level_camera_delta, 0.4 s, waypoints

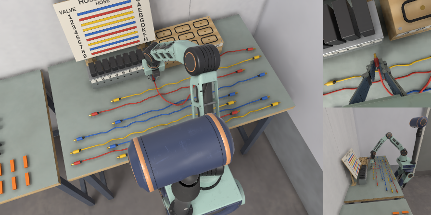R -83 1241 808, -6 98 18, 95 0 31, 14. Base. Camera 1295, -3 89 45, 100 3 0

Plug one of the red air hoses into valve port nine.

R500499509500500500486 B500500500
